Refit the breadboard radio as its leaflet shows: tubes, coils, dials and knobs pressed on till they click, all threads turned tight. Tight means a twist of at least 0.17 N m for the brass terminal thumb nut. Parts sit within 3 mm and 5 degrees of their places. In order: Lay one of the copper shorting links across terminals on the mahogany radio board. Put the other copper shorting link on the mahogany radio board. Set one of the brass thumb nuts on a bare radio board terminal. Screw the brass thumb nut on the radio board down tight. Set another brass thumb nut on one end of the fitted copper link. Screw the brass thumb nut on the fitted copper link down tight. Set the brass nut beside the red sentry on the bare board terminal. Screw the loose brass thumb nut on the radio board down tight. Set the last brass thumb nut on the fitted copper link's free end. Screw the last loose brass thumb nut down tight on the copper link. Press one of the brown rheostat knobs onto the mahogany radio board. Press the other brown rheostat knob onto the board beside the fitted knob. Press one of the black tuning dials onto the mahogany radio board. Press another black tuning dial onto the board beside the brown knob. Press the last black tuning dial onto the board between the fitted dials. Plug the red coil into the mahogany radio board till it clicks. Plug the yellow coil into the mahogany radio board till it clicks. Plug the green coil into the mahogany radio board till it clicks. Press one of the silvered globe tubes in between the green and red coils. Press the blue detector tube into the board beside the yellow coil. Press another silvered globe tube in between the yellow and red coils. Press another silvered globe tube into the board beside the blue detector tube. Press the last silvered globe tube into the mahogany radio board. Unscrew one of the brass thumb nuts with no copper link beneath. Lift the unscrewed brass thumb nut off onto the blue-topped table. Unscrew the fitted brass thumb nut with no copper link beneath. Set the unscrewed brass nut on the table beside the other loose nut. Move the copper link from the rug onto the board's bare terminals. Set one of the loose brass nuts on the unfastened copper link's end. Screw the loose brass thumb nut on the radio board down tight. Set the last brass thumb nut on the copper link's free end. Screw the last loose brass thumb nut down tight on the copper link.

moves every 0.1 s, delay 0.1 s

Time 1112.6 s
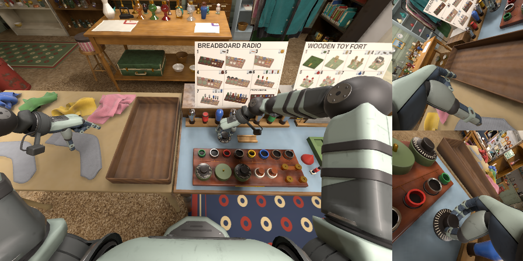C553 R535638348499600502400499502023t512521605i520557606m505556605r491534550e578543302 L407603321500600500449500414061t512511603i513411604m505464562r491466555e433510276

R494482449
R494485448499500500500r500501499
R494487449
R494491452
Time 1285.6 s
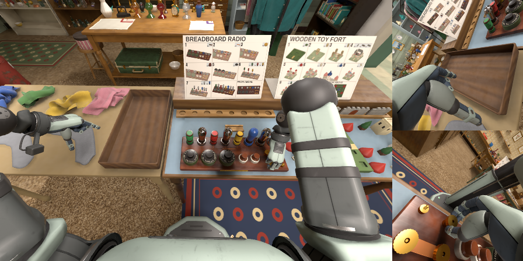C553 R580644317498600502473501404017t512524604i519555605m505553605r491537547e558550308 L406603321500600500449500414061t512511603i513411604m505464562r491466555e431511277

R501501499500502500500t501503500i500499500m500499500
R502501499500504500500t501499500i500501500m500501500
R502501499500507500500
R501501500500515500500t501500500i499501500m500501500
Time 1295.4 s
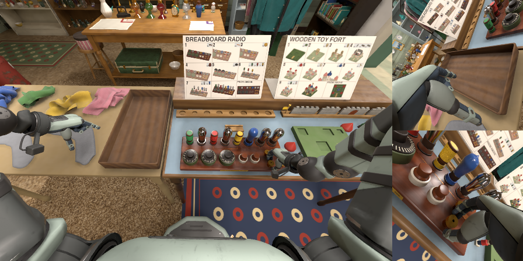C553 R580644317499600501506499600033t513516605i520563606m506562605r492534556e587528289 L406603321500600500449500414061t512511603i513411604m505464562r491466555e431511277

R502501499500530500500e457494514
R501501499500529500500
R501500500500529500500
R501500500500530500500
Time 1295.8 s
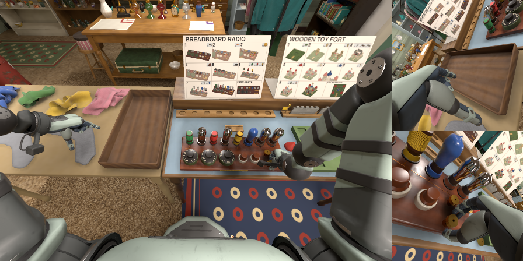C553 R580644317498600500547500588033t513516605i520563606m506562605r492534556e571527294 L406603321499600500449500414061t512511603i513411604m505464562r491466555e431511277

R502500499501535500500
R502501499501540499500
R501501500500546500500
R500501500500550500500
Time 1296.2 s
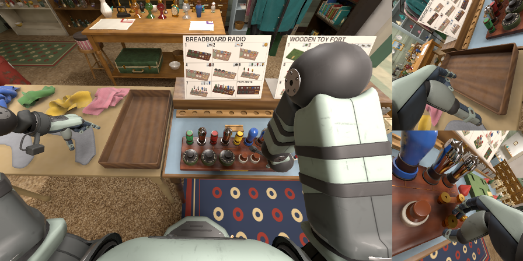C553 R580644317499600501585501553033t513516605i520563606m506562605r492534556e548530298 L406603321499600500449500414061t512511603i513411604m505464562r491466555e431511277

R501501499500552500500
R501501499500552500500
R500501499500540500500
R500501498500519500500
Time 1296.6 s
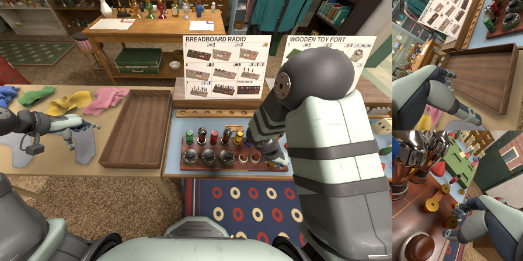C553 R580644317499600501598501482033t513516605i520563606m506562605r492534556e545532299 L406603321500600500449500414061t512511603i513411604m505464562r491466555e431511277

hold
hold
Rt500501500i500499500
Rt500505500i500496500m500496500
R501501499500498500500t500508500i500492500m500493500
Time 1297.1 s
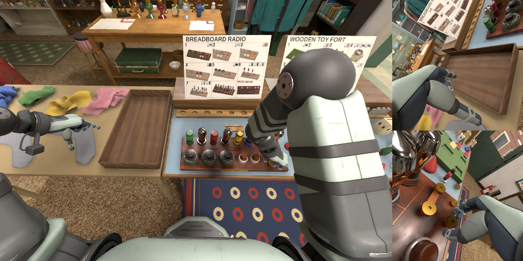C553 R580644317499600501596501473032t513517605i520562606m506562605r492534556e546532299 L406603321500600500449500414061t512511603i513411604m505464562r491466555e431511277

Rt500505500i500492500m500490500
Rt500505500i500494500m500495500
Rt500500499i500499500m500495500
Rt500507498i500496499m500498499r500500499
Rt501515496i499493498m499496498r500500497
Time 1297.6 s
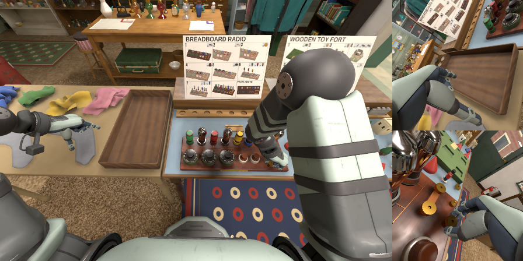C553 R580644317499600501597501475020t513521605i520555606m506553606r492534556e546532299 L406603321500600500449500414061t512511603i513411604m505464562r491466555e431511277

R501501499500496501500
R502501499500478500500i499492498m500495498
R502501499500459500500r500500498
R502501499500449500500m500495498r500500498e504493496
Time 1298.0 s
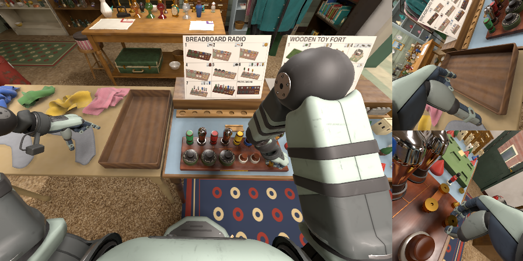C553 R580644317499600501600501496018t513523604i520555606m505553605r492534553e545532299 L406603321500600500449500414061t512511603i513411604m505464562r491466555e431511277

R502501500500447500500t501515495i499491497m500494498r500500498
R502501500501452500500t501517495i499490497r500500498e524494499
R501501500501458500500t502519494i498489496m500493497r500500498
R501501500500462500500r500500498e536492495
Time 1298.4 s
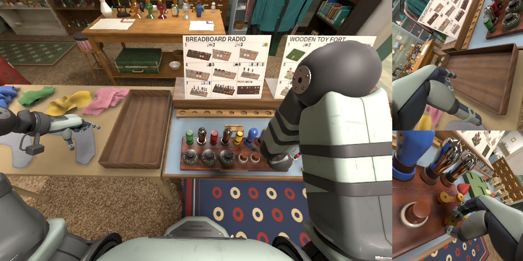C553 R581643317499600501578500563017t513524604i520555606m506553605r492534550e550529298 L406603321500600500449500414061t512511603i513411604m505464562r491466555e431511277

R501501500500466500500t501515496i498491497m499494498r500501498
R501501499500470500500t501513496m499495498
R501501499500472500500r500501499
R501501499500470500500r500501499e552499479
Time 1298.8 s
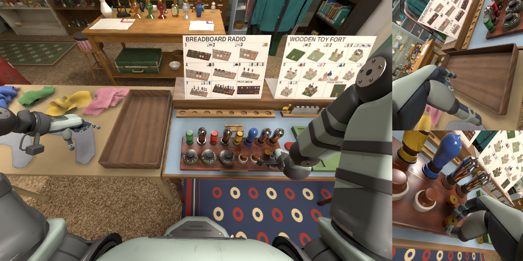C553 R580643317499600501541499591017t513524604i519555605m505553605r492535548e571527294 L406603321500600500449500414061t512511603i513411604m505464562r491466555e431511277

R501501500500468500500e535502484
R500501500500467500500e520504492
R500501500500465500500t501515495i499490497m500494497e517505493
R500501500500457500500t501514496m500495498
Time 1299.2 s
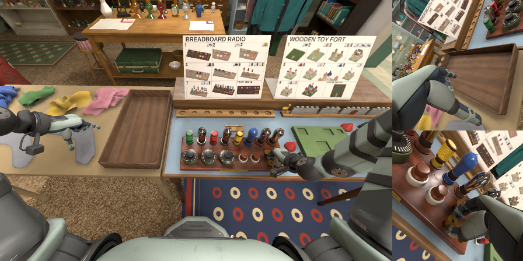C553 R580643318499600501497499600017t513524604i519555605m505553605r492536547e589528287 L406603321500600500449500414061t512511603i513411604m505464562r491466555e431511277

R500501500501450500500t501513497i499491498
R500500500501447500500e506508502
R500501499500446500500t502515495e492509514
R500501499500446500500t502517495i499490497m500494498
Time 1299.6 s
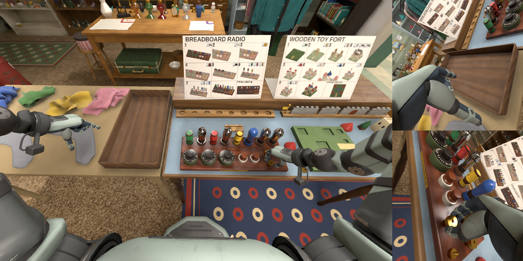C553 R580643318499600502433498574018t513523605i520555606m505553605r492536547e596531285 L406603321500600500449500414061t512511603i513411604m505464562r491466555e431511277

R500501499500446500500t502519494i499489496m500493497
R500501499500447500500
R500501498499447499500
R500501498499446499500t501515495i498490497m500495498
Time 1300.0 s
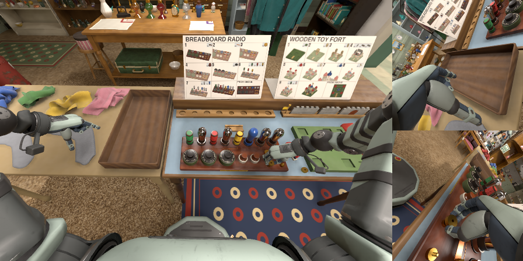C553 R580643318499600502400499504017t513524604i520555605m505552605r492536547e591538293 L406603321500600500449500414061t512511603i513411604m505464562r491466555e431511277

R500501498499447499500t501512497i498491498m500496499
R501501498500448500500
R501501498500447500500
R501501498500446499500t502513496i499491497
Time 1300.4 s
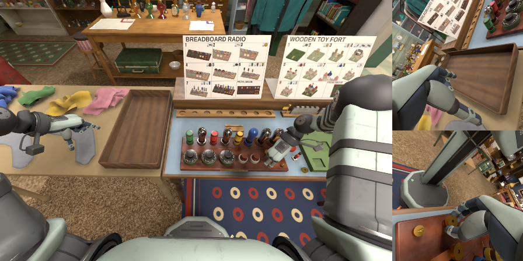C553 R580643318498600502426500432018t512524605i520555606m505553605r492536547e579544302 L406603321500600500449500414061t512511603i513411604m505464562r491466555e431511277

R501501498500453499500
R501501498500472500500
R501501499500489500500
hold
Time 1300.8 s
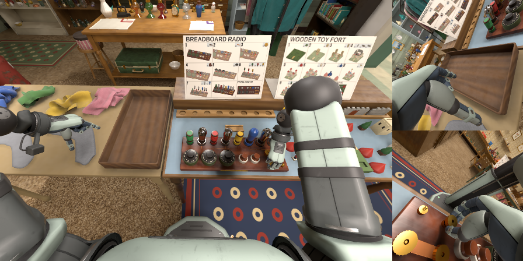C553 R580643317499600502473501404017t512523604i520554605m505552605r492536547e559548307 L406604321500600500449500414061t512511603i513411604m505464562r491466555e432511277

hold
R501501499500502500500t502509498i499494499m500497499
R502501499500504500500t501503500i500498500m500499500
R502501499500507501500t500499500i500501500m500501500
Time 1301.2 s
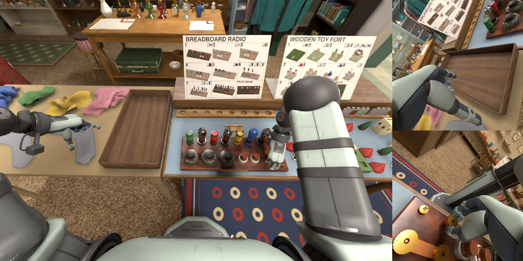C553 R580643317499600501472501404018t512523604i520555606m505553605r492536547e559548307 L406603321500600500449500414061t512511603i513411604m505464562r491466555e431511277

R502501499500513501500
R502501500500529500500i500501500m500501500
R502501500500546500500t501500500i500501500m500501500
R502501500500554501500t501497500i500504500m500503500
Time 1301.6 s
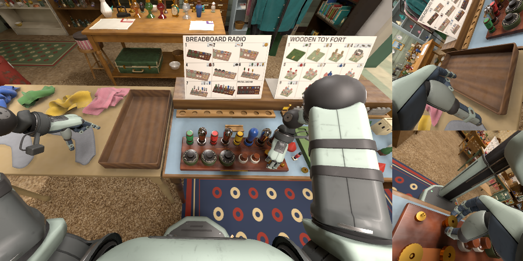C553 R580643318499600501444501417021t511522605i520556606m505554605r492536547e567547306 L406603321500600500449500414061t512511603i513411604m505464562r491466555e431511277

R502501499500556501500t501493500i500507500m500509500r500499503
R501501500500556500500t501494500i500505500m501509500r500499504
R500501500501556500500t500497500m501505500r500499505
R501501499501555501500r500499505
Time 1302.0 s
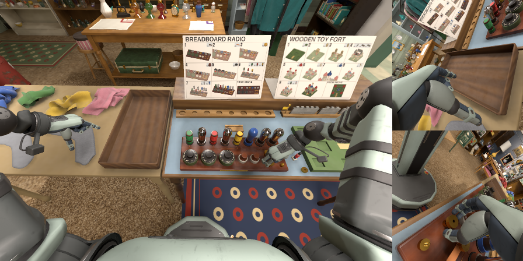C553 R580643318499600501401499485034t512516605i520562606m505563606r492535550e586541298 L406603321500600500449500414061t512511603i513411604m505464562r491466555e431511277

R502501499500555501500t500501500m500499500r500499504
R502501499500555501500
R502500499501555500500
R502500498500555500500
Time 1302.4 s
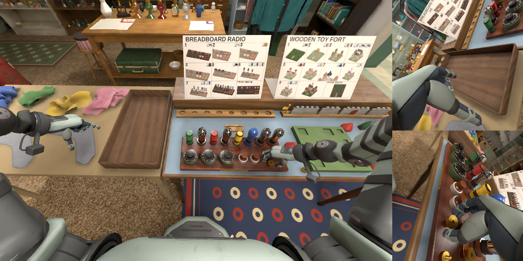C553 R580643318498600501421498561033t512516605i520562606m505563606r492534555e594534289 L406603321500600500449500414061t512511603i513411604m505464562r491466555e431511277

R502501499500555500500
R501501499501550500500
R501501499501543500500
R502501499500539500500e470490511
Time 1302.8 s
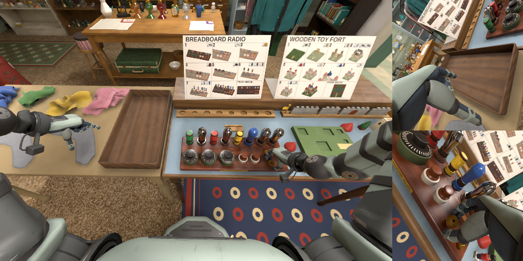C553 R580643317498600501492499600033t512517605i520562606m505563606r492534555e590529287 L406603321500600500449500414061t512511603i513411604m505464562r491466555e431511277

R501501499500535500500e469491510
R501501499500531500500e464493513
R501501499500529500500e448496519
R502501499500529500500
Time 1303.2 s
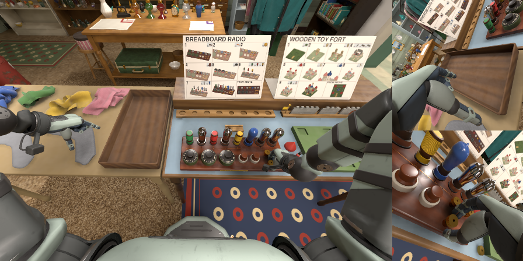C553 R580643317498600501533500594033t512517605i520562606m505563606r492534555e581527291 L406603321499600500449500414061t512511603i513411604m505464562r491466555e431511277

R501500500500531500500
R501500500500532500500
R502501500501534499500
R502502499500542500500
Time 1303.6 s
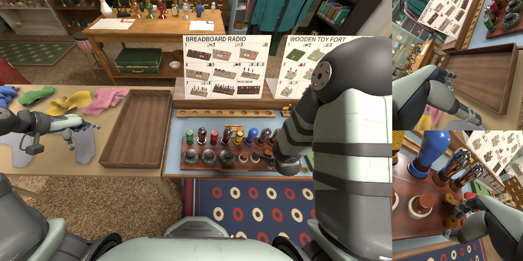C553 R581643317499600501575501567033t512517605i520562606m505563606r492534555e552529298 L406603321500600500449500414061t512511603i513411604m505464562r491466555e431511277

R501501499500548500500
R500500499500535500500
hold
R501501499500503500500
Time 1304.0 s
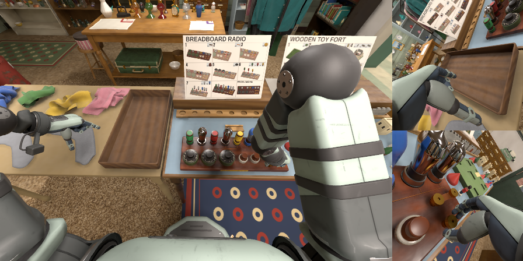C553 R581643317499600501597501526033t512517605i520562606m505563606r492534555e545530298 L406603321500600500449500414061t512511603i513411604m505464562r491466555e431511277

hold
hold
R501501499500499500500t500502500i500497500m500498500
R502502499500498500500t500505500i500493500m500495500
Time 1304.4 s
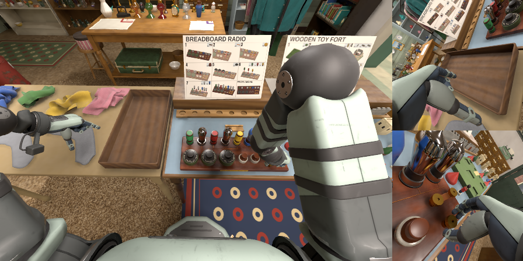C553 R580643317499600501597501525033t512517605i520562606m505562606r492534555e544530298 L406603321500600500449500414061t512511603i513411604m505464562r491466555e431511277

Rt500508500m500491500
R501501500t500505500i500493500m500494500
Rt500502500i500494500m500494500
Rt501504499i500497499m500498499
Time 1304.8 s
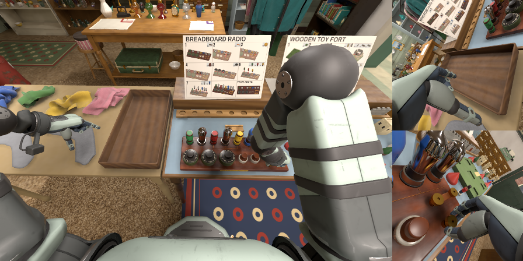C553 R581643317499600500596501526021t512522605i520555606m505555606r492534555e544530298 L406603321500600500449500414061t512511603i513411604m505464562r491466555e431511277

Rt501511497i499494498m500496498r500500499
R501501499501496500500t502518495i498492497m500494497r500500497
R501501500500478500500t502519494i498490497m500494497
R502501500500460500500t503514496i499492497m500495498
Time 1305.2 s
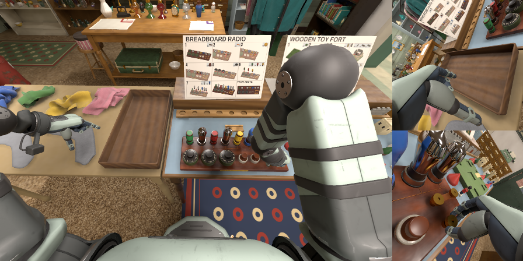C553 R580643317499600501595500532017t511524604i520554606m505552605r492534553e544530298 L406603321500600500449500414061t512511603i513411604m505464562r491466555e431511277

R502501500500457500500i499491497r500500498
R502501500500463500500t504516495i498490497m499494498r500500498
R501501500500466501500t504519494i498489496m499493497r500500498
R501500499500468501500r500500498
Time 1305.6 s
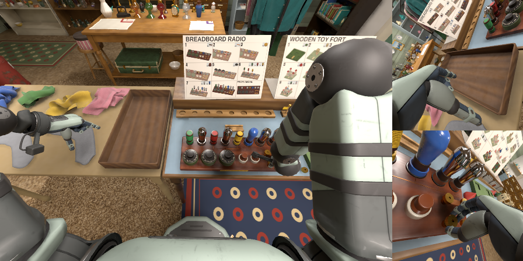C553 R581643317499600501562500579017t512524604i520554606m505552604r492534551e555529298 L406603321500600500449500414061t512511603i513411604m505464562r491466555e431511277

R502501499500470500500t503513497i499491498m500496499r500500498
R501501500500470500500r500501498e558498478
R501500500500469500500t503514496i498490497
R501500500501466500500t502513496
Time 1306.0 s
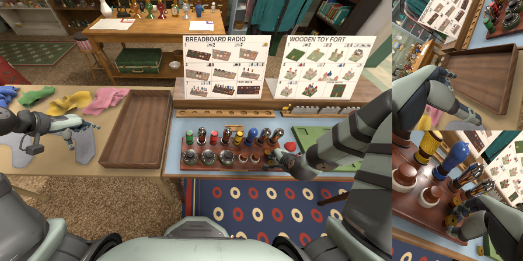C553 R580643318499600501523500597017t512524605i521554606m505552605r492534548e582527290 L406603321500600500449500414061t512511603i513411604m505464562r491466555e431511277

R501501500501463500500r500501499
R501501500500459500500t502514496
R500501500500453499500t503516495i498490497m500496498
R500501500501449499500t503518494i498489496m500495497r499501499
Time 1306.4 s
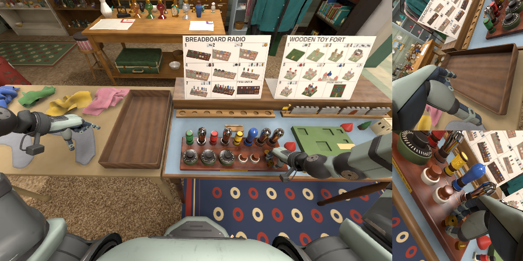C553 R580643318499600501468499595017t512524604i520554606m505551605r492535547e600530280 L406603321500600500449500414061t512511603i513411604m505464562r491466555e431511277

R501501499500447500500t503519494i498488496
R501501499500459500500m500495498
R500501499500480500500t502518494
hold
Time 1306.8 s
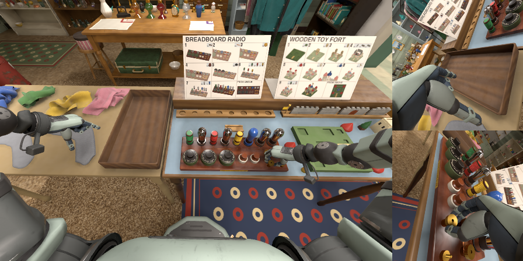C553 R580643318499600502418498557016t513524604i520555606m505551604r491536546e601533282 L406604321500600500449500414061t512511603i513411604m505464562r491466555e431511277

Rt501512496i499490497m500498499
hold
R501500499
R501499499
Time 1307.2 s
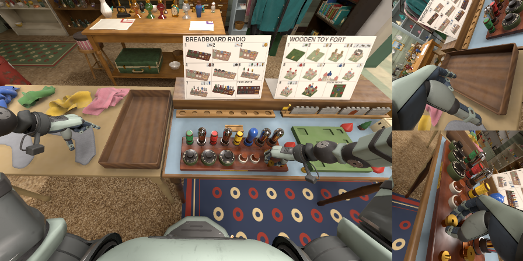C553 R580643318499600502417498556017t512524604i520555606m505552604r491536546e601533282 L406604321500600500449500414061t512511603i513411604m505464562r491466555e431511277

R501497499
R501496499
R501494499
R501493499
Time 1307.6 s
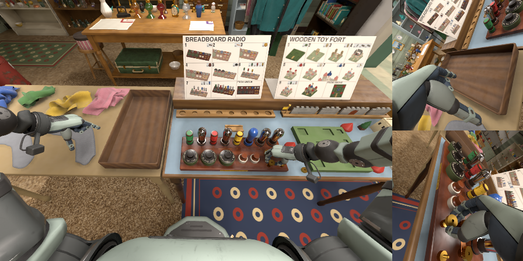C553 R580642318499600502417498556017t512524604i520555606m505552604r491536546e600532282 L406604321500600500449500414061t512511603i513411604m505464562r491466555e431511277

R501494499
R501497499
hold
hold
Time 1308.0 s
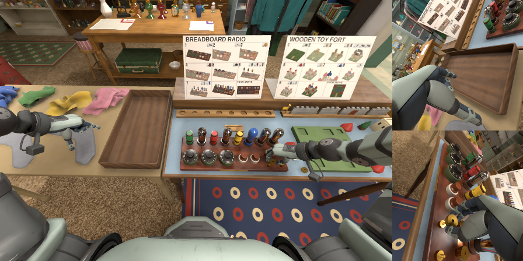C553 R580639318499600502417498556017t512524604i520555606m505552604r491536546e600530280 L406604321500600500449500414061t512511603i513411604m505464562r491466555e431511277

hold
R506497499500506501500
R513493498500513501500
R520492497500519500500t503513497m501497500
R526493496499524500500
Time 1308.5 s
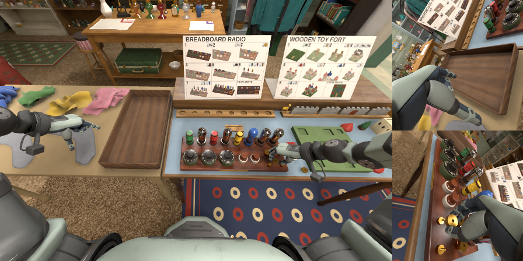C553 R583637318499600502424498565017t512524604i520555606m505552604r491536546e601529278 L406604321500600500449500414061t512511603i513411604m505464562r491466555e431511277

R530497496499527500500
R533501496500529500500
R533507495500530500500
R531512495500530500500
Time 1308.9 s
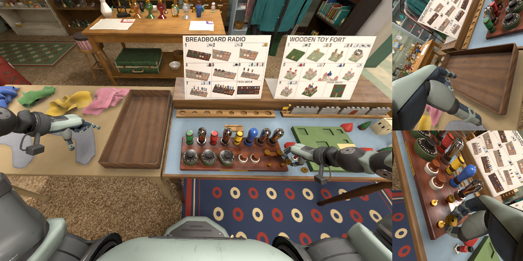C553 R596636317499600501456499590017t512524604i520555606m506552605r491536546e604526271 L406604321500600500449500414061t512511603i513411604m505464562r491466555e431511277

R528517496500530500500
R525522496500530500500t503514496i498489497m499496498
R518525497500527500500t503516495i498488496
R511525498500523500500t503518494i498487496m500495498
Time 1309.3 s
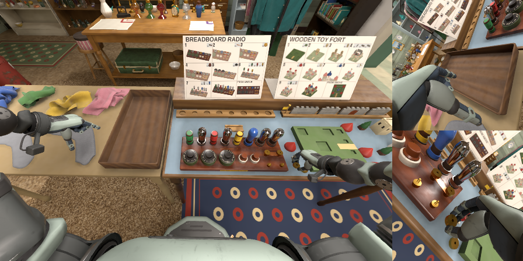C553 R607644315498600500499500600017t513524604i520555606m505552605r491536546e608530270 L406604321500600500449500414061t512511603i513411604m505464562r491466555e431511277

R505523498500516500500m500495498
R502521498500508499500t502513496i498489496m500498499e506515505
R501515499
R501509499
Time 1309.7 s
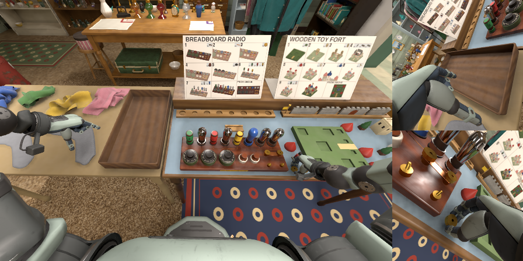C553 R609653314499600500519500598016t513524604i521554606m505552605r491536546e611537273 L406603321500600500449500414061t512511603i513411604m505464562r491466555e431511277

Ri498490497
hold
Rt502514496
Rt502513496
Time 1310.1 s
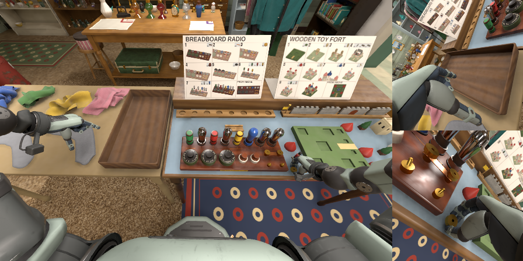C553 R609654315499600500518500598017t513524604i521554605m505552605r491536546e612539274 L406603321500600500449500414061t512511603i513411604m505464562r491466555e431511277

R501502499500500501500t502510498i498492498m500498500
Rt501503499i499497499m500499500
Rt500499500i500501500m500500499
Rm500501500
Ri500501500
Rt500499500i500501500m500502500
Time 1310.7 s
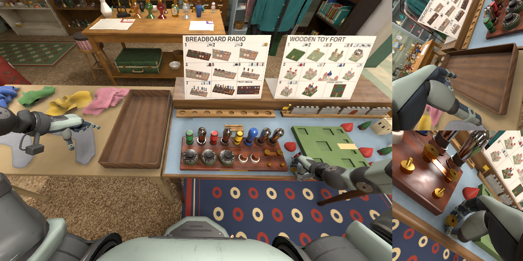C553 R609654315498600500518500598020t512522604i520556605m505553605r491536546e612539273 L406603321500600500449500414061t512511603i513411604m505464562r491466555e431511277

Rt500497500i500503500m500504500
Rt500493500i500508500m500509500r500499503
Rt500492500i500511500m500510501r501498505
R501501500t500495500i500511500r501498506
Rm500503500r500499505
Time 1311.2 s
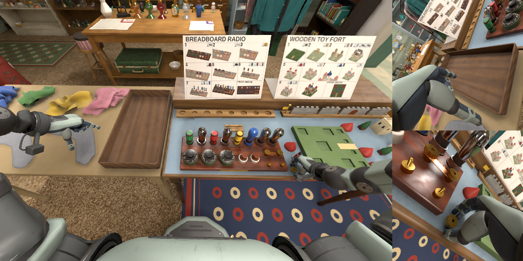C553 R609654315498600500518500598037t512515604i520566605m505563605r492534551e612539273 L406603321500600500449500414061t512511603i513411604m505464562r491466555e431511277

Ri500502500m500502500r500500504
Ri500497500
hold
Ri500497500
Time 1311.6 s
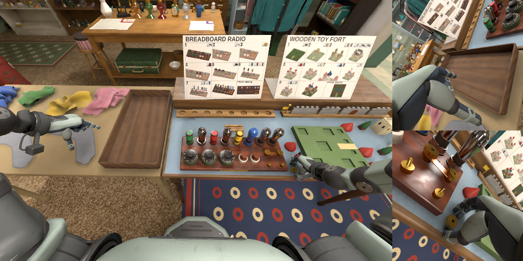C553 R609654315498600500518500598039t512514604i520566605m505564605r492534555e612539274 L406603321500600500449500414061t512511603i513411604m505464562r491466555e431511277

hold
R501499499
R501490499
R499480499500497500500
R490471496500483500500
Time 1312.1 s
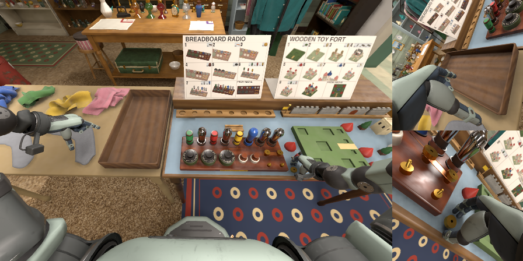C553 R608652315498600500518500598038t512514604i520564605m505564605r492534555e611538273 L406603321500600500449500414061t512511603i513411604m505464562r491466555e431511277

R481465492500467500500
R474461489501457500500
R471461488501454501500
R472464489500457501500e475473496
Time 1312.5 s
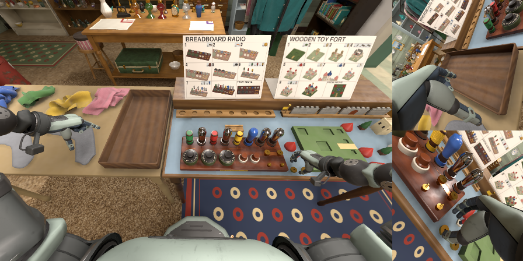C553 R601637312499600501478499598038t512514604i520564605m505564605r492534555e606526267 L406603321500600500449500414061t512511603i513411604m505464562r491466555e431511277

R475470490500462501500e472478505
R482484493500473500500
R489498496500484501500
R496504497500493501500
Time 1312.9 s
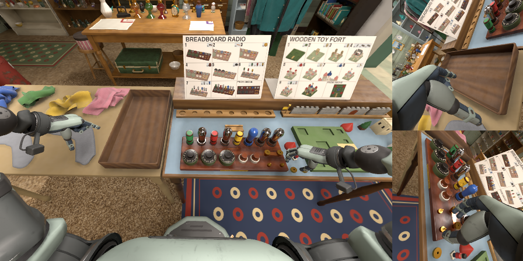C553 R591625308499600501431498573038t512514604i520564605m505564605r492534555e597517267 L406603321500600500449500414061t512511603i513411604m505464562r491466555e431511277

R500503498
hold
hold
B497500500
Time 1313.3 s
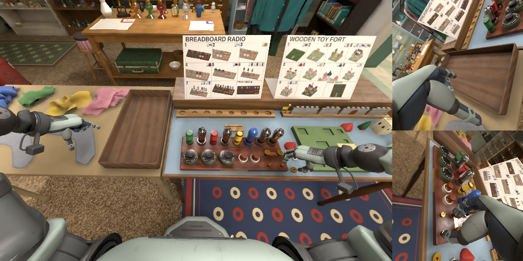C553 R589626308498600501427498568038t512514604i520564605m505564605r492534555e597518268 L406603321500600500449500414061t512511603i513411604m505464562r491466555e431511277

B488500500
B475500500
B462500500
B451501500
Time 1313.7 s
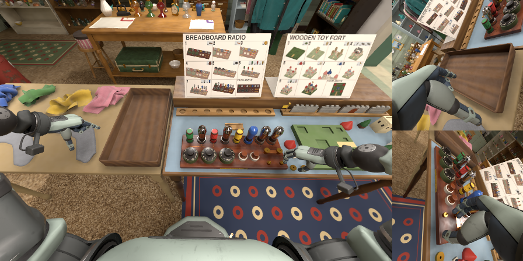C553 R589626307498600501427498568038t512514604i520564605m505564605r492534555e597518266 L406604320500600500449499414061t512511603i513411604m505464562r491466555e431511275

B443501500
B438500500
B436500500
B436500500
